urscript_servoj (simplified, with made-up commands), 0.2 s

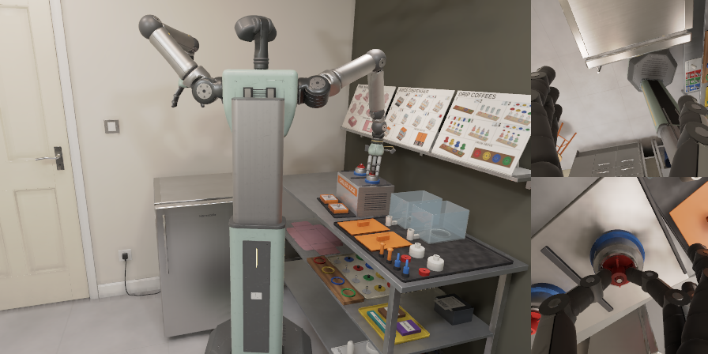R joints -44 130 -23 99 -14 22 -40, 371 -583 232, -3 4 -100, -95 30 4, 12, tips 0 -17 144, 23 77 145, 0 13 146, -23 79 145. L joints 1 137 9 121 -69 43 -137, 392 400 564, 0 0 -100, 0 -100 0, 126, tips 0 76 145, 23 -74 147, 0 -74 147, -23 -74 147. Torso joints 936. Base. Camera -1553 -96 728, 96 4 -27, 5 -100 1
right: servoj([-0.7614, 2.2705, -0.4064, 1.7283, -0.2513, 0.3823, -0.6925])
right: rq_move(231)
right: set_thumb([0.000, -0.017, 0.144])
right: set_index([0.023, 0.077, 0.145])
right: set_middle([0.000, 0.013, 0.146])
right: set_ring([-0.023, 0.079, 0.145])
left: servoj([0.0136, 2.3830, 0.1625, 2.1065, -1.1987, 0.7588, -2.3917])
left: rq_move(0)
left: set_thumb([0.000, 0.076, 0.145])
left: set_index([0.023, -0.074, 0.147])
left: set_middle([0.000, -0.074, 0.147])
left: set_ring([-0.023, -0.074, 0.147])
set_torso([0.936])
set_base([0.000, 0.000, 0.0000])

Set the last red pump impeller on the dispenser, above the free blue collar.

right: servoj([-0.7713, 2.2717, -0.3990, 1.7191, -0.2539, 0.3957, -0.6913])
right: rq_move(235)
right: set_thumb([0.000, -0.018, 0.144])
right: set_middle([0.000, 0.014, 0.146])
right: set_ring([-0.023, 0.080, 0.145])
left: servoj([0.0124, 2.3838, 0.1634, 2.1056, -1.1984, 0.7594, -2.3915])
set_base([0.000, 0.000, -0.0005])
